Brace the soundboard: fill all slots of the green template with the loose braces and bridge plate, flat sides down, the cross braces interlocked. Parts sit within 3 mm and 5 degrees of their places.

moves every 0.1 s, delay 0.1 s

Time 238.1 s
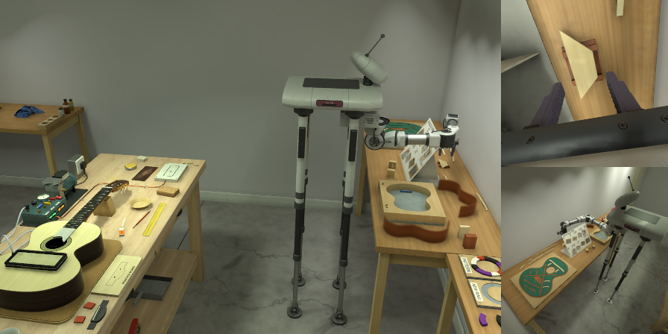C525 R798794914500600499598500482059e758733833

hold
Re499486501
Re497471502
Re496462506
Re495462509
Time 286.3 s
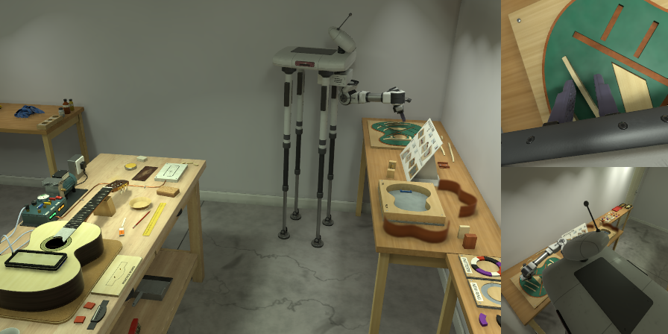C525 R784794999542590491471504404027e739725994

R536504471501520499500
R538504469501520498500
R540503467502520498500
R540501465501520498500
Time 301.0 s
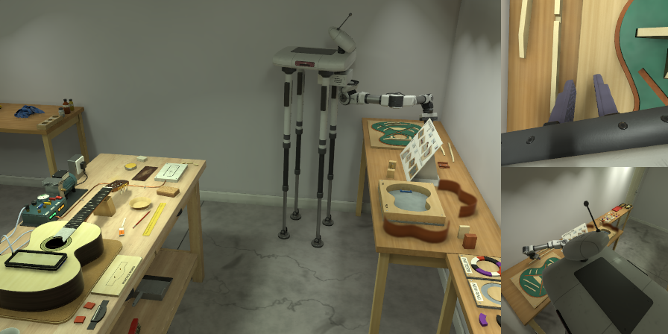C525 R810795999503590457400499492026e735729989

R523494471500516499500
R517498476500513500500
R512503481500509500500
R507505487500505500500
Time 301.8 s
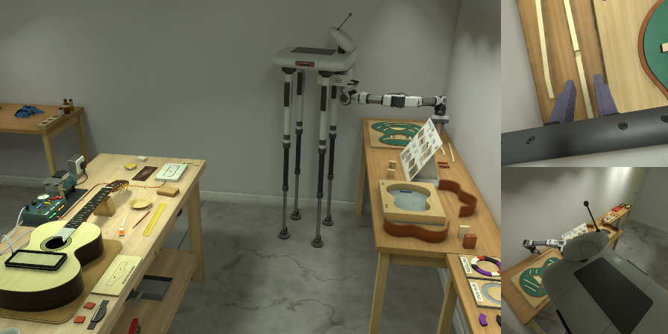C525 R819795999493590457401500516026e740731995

R501501499
R502507496
R503515492
R503525487
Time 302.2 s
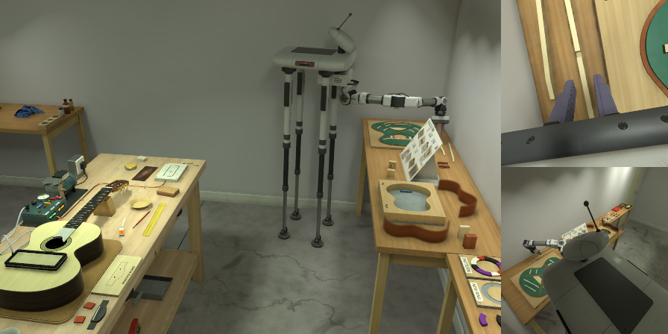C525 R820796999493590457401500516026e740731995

R501529486
R499526488
R499519491
R500510495
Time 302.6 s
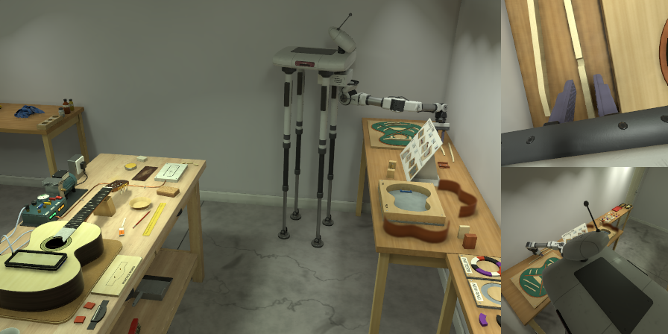C525 R820807997493590457401500516026e740737994

R500504498
hold
hold
R500500500500500500474
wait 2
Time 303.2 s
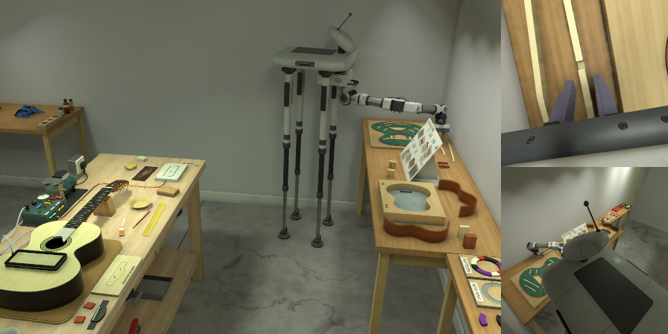C525 R820808996493590457401500516026e740738994

hold
hold
hold
R500495500
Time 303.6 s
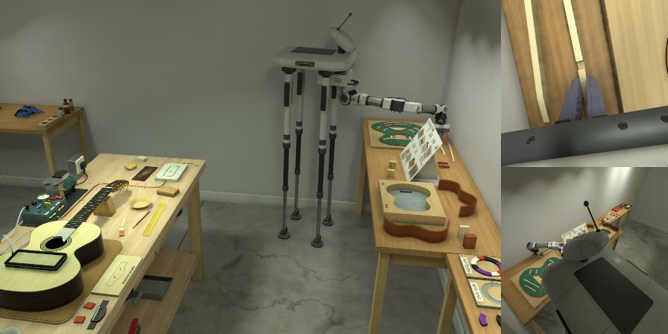C525 R820808996493590457401500516008e740738994

R500487500
R495477504501499500500
R487471512501496500500
R478472521501493501500
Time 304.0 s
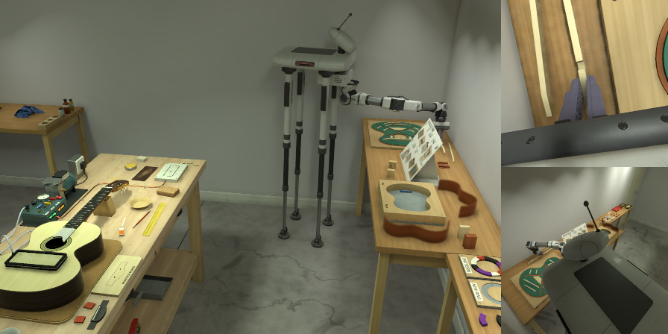C525 R819802997494591458401500515008e739736993

R469479530501490501500
R463486536502489501500
R460490538502487501500
R459492538501486501500
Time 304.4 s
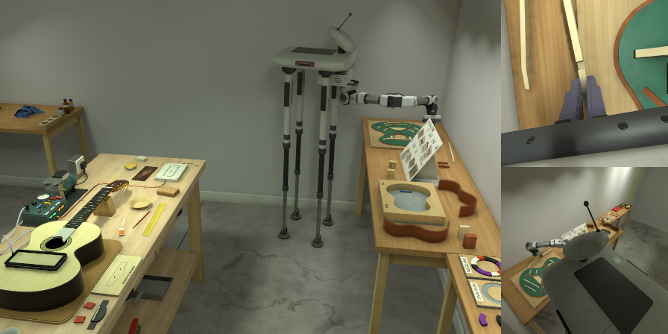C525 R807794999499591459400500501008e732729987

R459494537501485501500e485494488
R459496537501485501500e487498489
R459497537501484501500
R458500537500483500500
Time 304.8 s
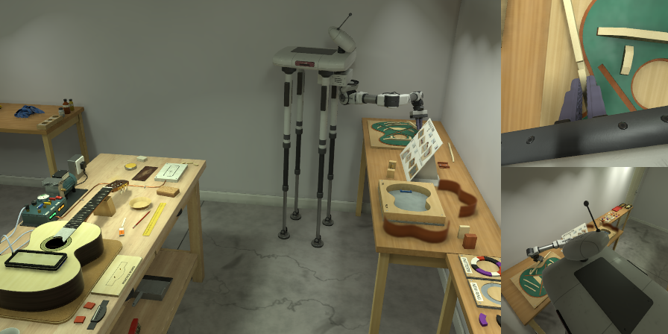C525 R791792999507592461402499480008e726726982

R459503537499482500500
R460506537499483500500
R461508537499484500500
R464511535500486500500
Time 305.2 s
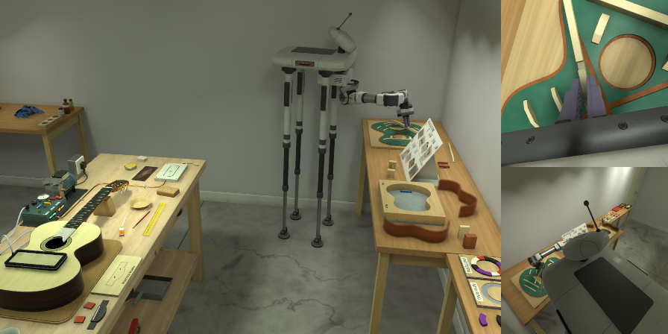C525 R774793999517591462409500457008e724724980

R469512531500488500500
R476514525500491500500
R484514517499494500500
R491511509
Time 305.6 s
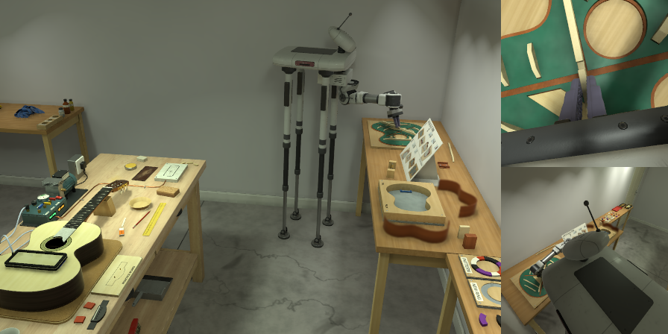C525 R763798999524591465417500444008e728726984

R496506504500499500500
hold
hold
hold
R501504499
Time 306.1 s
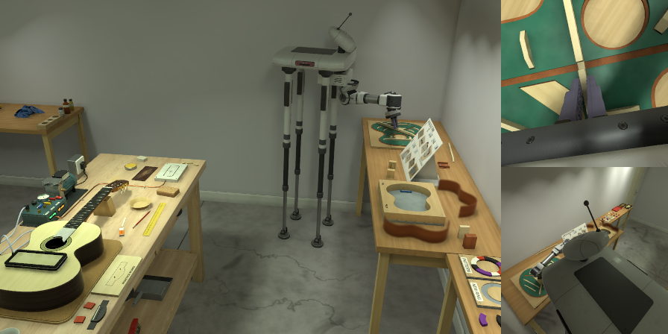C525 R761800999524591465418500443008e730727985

R501507500
R501508500
R500506500
R500504500
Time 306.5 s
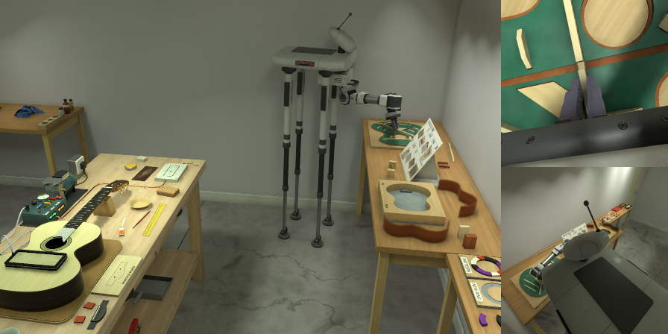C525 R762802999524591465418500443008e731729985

hold
hold
R500501500500500500510
hold
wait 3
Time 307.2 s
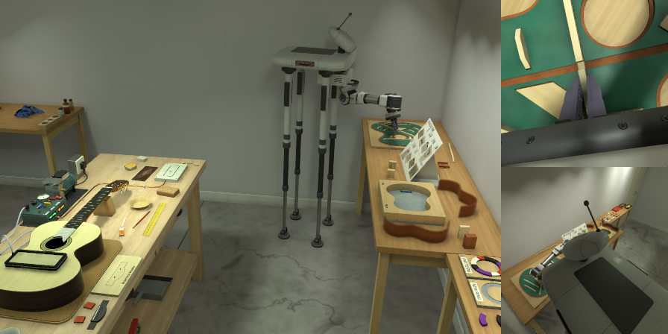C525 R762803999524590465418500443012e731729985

hold
R500494500
R500485500
R502478498500497501500
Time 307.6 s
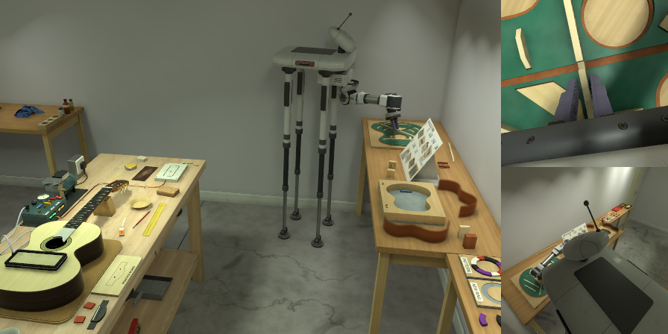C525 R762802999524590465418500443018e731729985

R505477494500491502500
R509481489501485502500
R511488486501482503500
R512494484500480503500
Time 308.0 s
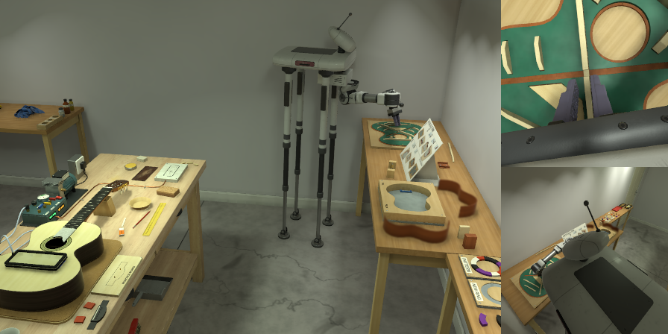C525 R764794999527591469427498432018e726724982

R513497484500480503500
R513498484499480503500
R514498483499480503500
R514499482499479503500
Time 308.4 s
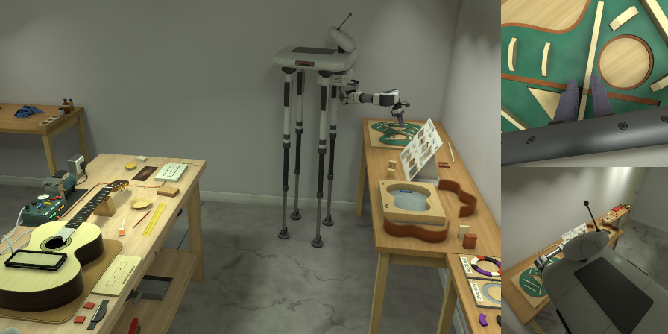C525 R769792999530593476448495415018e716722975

R514499481499479503500
R515499480499480503500
R516499480499480503500
R517499478498480503500
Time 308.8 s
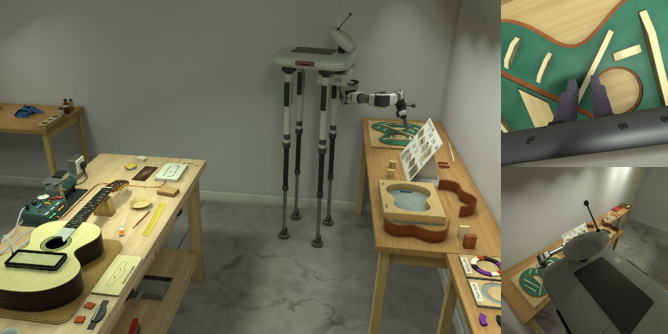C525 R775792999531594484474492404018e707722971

R517498476498479503500
R519498473498480502500
R521497471498480502500
R524497467497480502500
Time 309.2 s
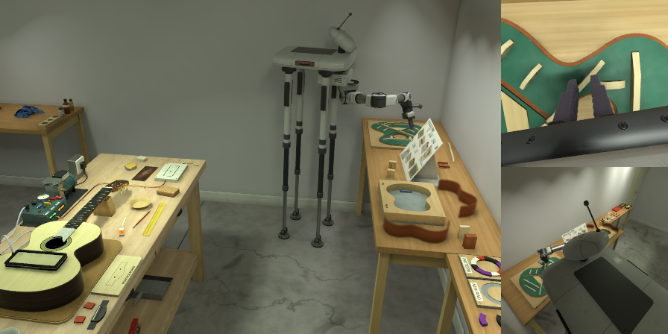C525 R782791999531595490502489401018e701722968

R527495462497479502500
R529494458497479502500
R531493455496480502500
R532491455496480502500
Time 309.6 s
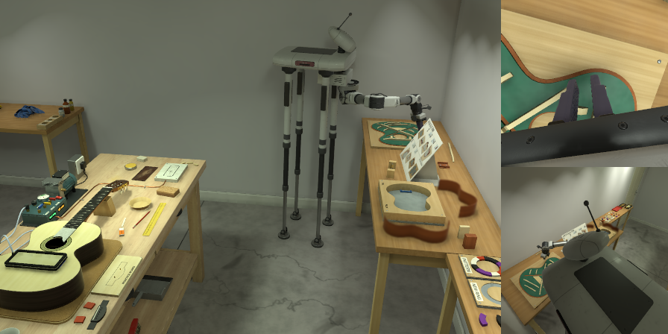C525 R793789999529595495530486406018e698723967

R532490455496479501500
R529489457496479501500
R526490460495480501500
R523490464495480500500
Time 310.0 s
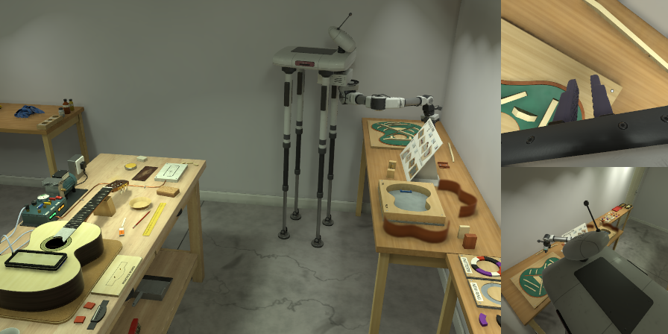C525 R805786992528596499556483419018e701725967

R521490467495480500500
R520490470495480500500
R519490472495480499500
R518491473496479499500
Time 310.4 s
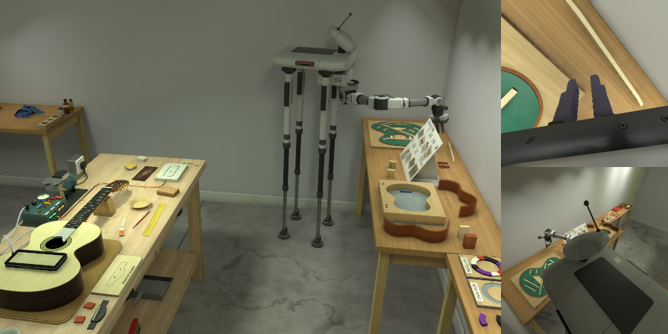C525 R814782979527596501576479438018e707726969

R517492474496480499500
R516494477496481499500
R515496480496483498500
R512499484496486498500
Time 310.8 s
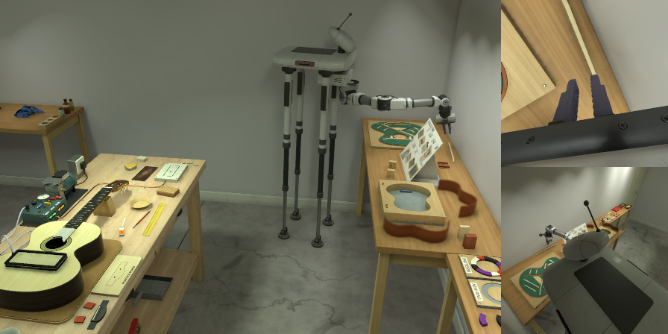C525 R820779969528596504589476462018e713728972

R510502488497489499500
R506504492498494500500
R503503497499497500500
hold
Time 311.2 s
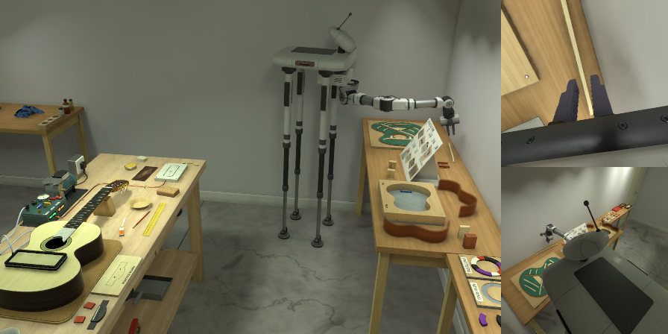C525 R824780965528596504593474475018e717729975

hold
R499507500
R499516501
R500528502
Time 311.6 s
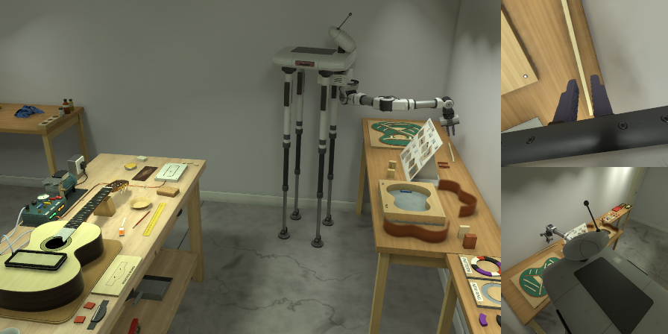C525 R824781965528596504593473475018e717730975

R502535503
R506541503
R510542503
R511539502
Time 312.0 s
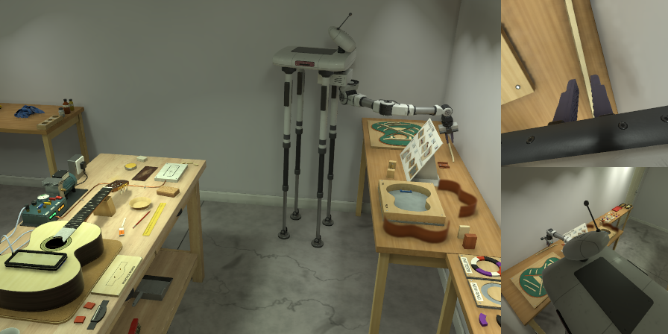C525 R825796966528596504593474475018e718736975

R510532501
R508525500
R506517501
R503509501
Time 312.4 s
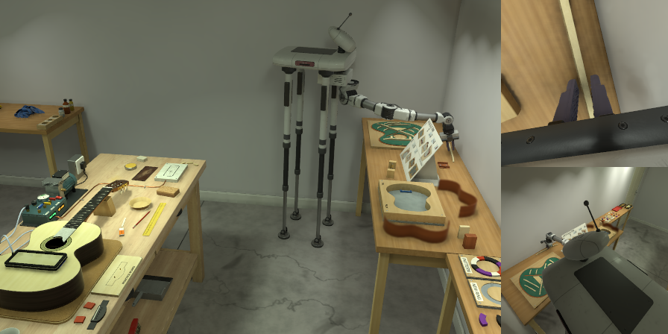C525 R829808966528596504593474475018e722743978

R501503500
hold
hold
R500500500500500500482
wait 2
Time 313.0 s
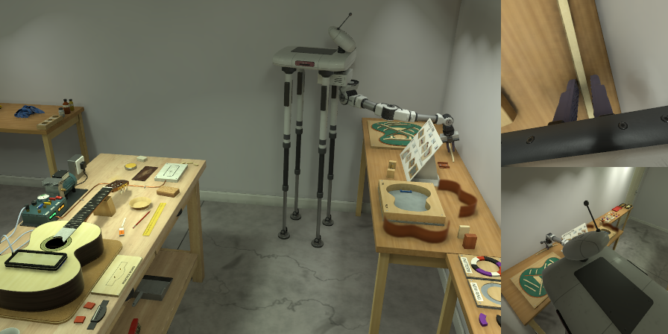C525 R829809967529596504593473475018e723745979

hold
hold
hold
hold
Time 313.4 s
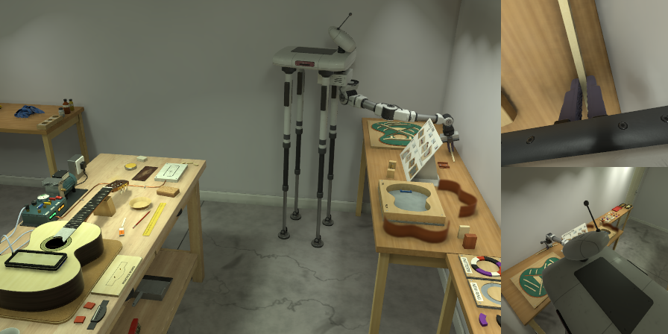C525 R829809967529596504593473475008e723745979

hold
R500490501
R498480503
R491473513501502500500
R483474526501504501500
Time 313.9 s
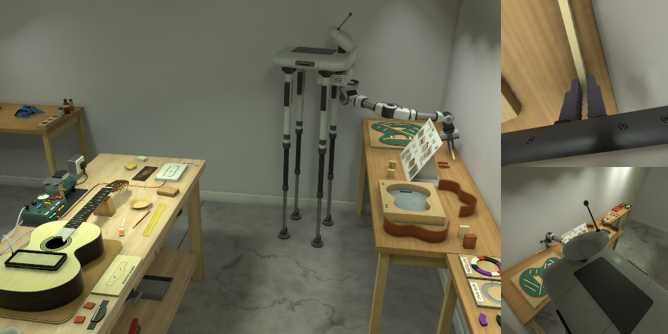C525 R829804967529596504593473475008e723743978

R474481538501506503500
R469488545501508503500
R467494549501509503500
R466496550502509504500
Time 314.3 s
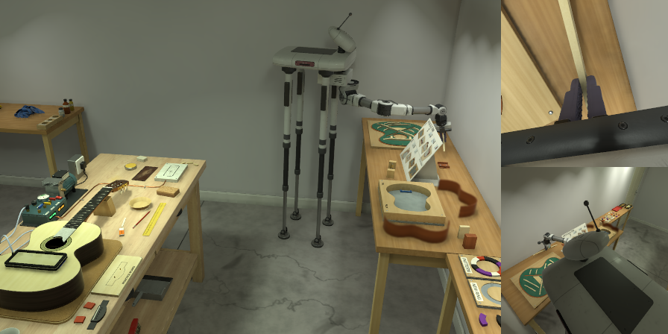C525 R818797982527596502591476466008e714736972

R466496550502510504500
R465496549502510504500e490490496
R464495549501511505500e493489498
R464495549502512505500e497490500
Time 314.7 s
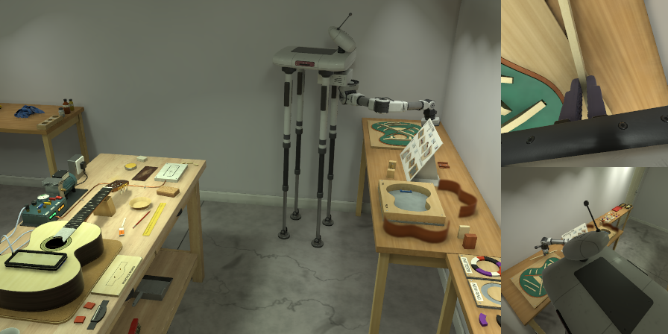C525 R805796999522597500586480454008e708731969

R464494549502514505500
R464494548503514505500
R464495549503514506500
R464496550504514506500
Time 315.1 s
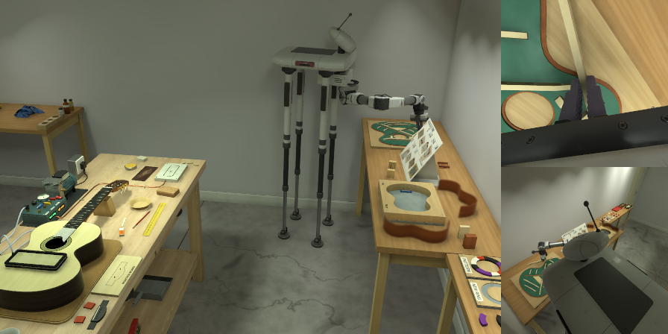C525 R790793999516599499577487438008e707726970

R465499551505515505500
R467502549506514504500
R471507545506512503500
R476511538505510502500
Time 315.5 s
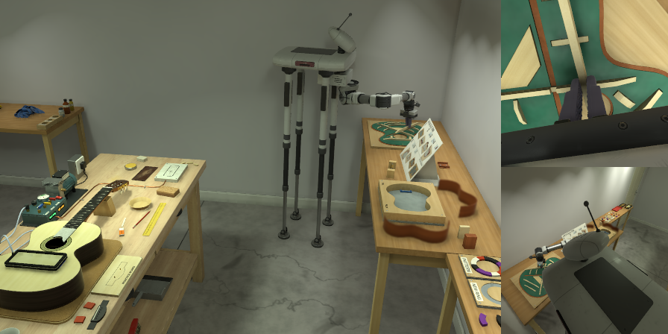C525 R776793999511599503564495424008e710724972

R483516527504507501500
R490516516
R496511507501501501500
hold
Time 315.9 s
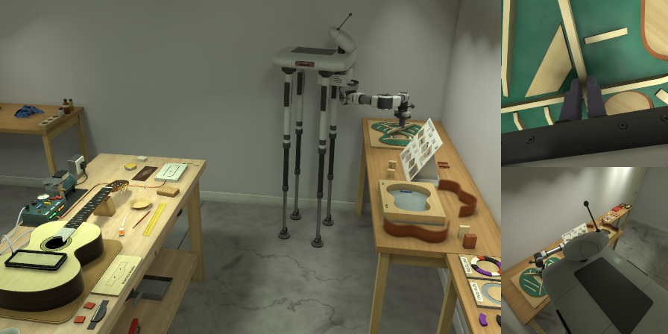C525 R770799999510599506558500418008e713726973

hold
hold
R500506499
R500511499500501499500
R500514500
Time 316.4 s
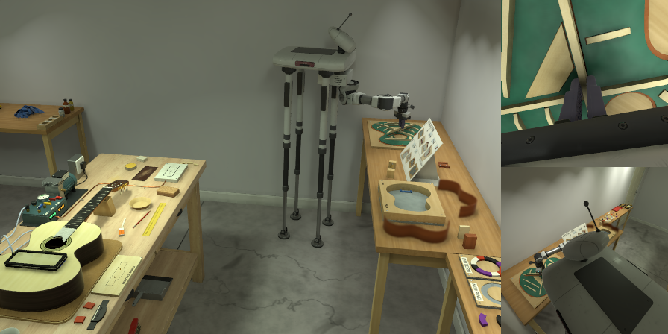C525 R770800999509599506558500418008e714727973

R500511500
hold
hold
R500503499
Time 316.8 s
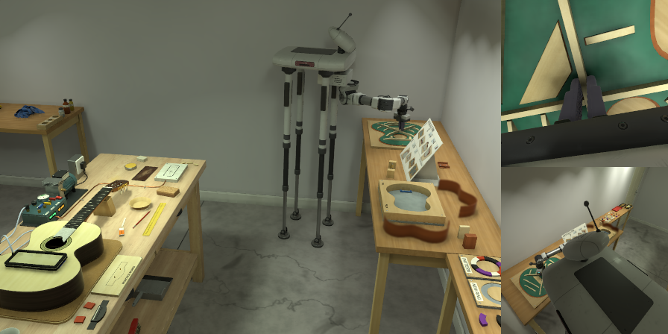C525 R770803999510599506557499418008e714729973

R499503499
Re500505500
hold
hold
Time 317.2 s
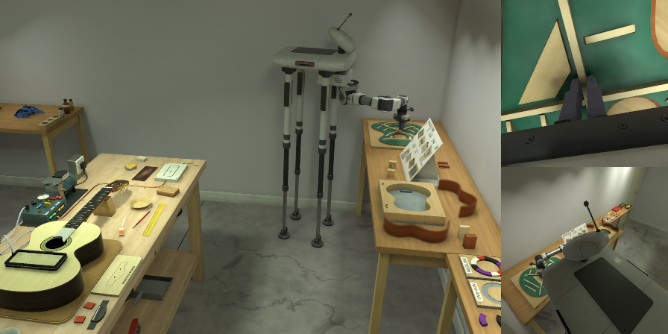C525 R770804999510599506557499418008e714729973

R500500500
hold
hold
hold
R500500500500500500517
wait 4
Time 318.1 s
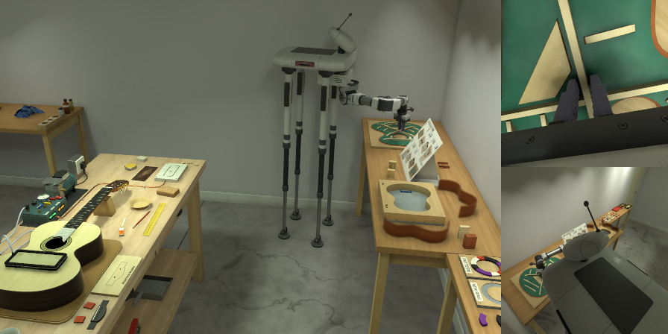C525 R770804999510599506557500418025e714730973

R500493500
R499484500
R496472500
R490462500
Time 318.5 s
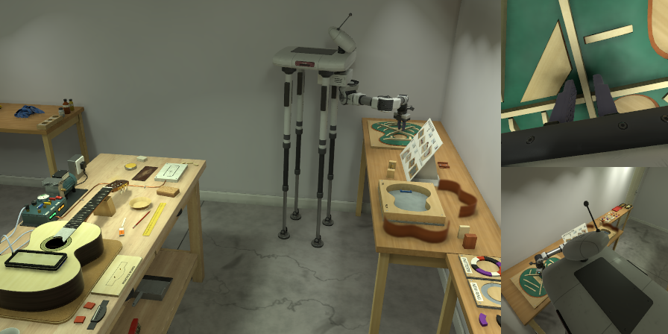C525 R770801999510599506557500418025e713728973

R482456500
R476455500
R474459500
R476464500500500500500
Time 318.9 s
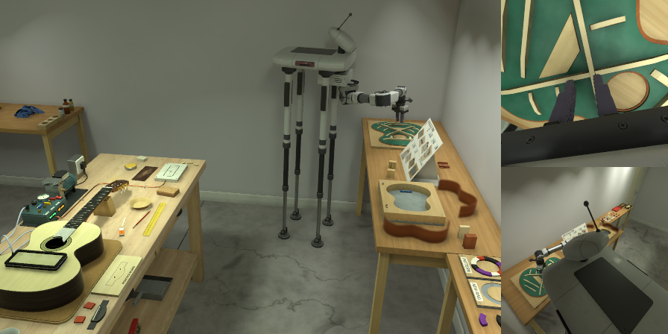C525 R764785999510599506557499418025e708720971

R481472500
R487479500
R493488500
hold
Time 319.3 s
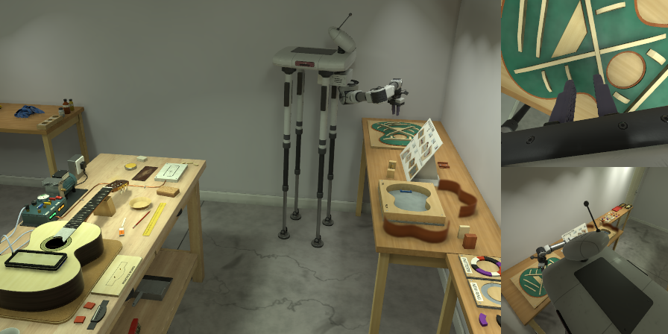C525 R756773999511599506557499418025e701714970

hold
hold
R500500500
hold
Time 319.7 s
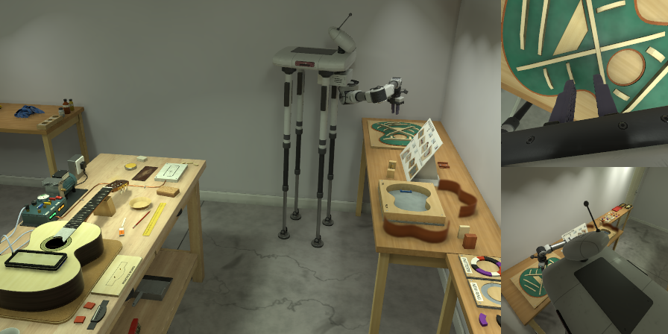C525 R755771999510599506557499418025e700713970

hold
hold
hold
hold
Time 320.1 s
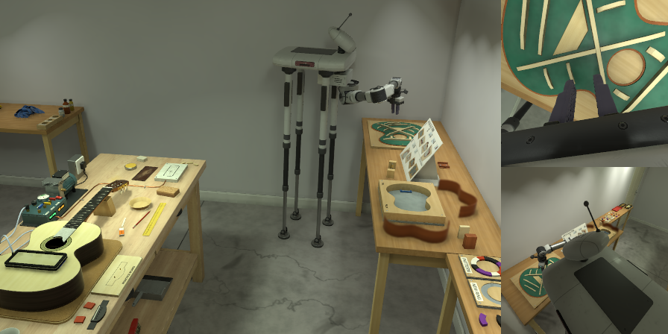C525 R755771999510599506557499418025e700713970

done
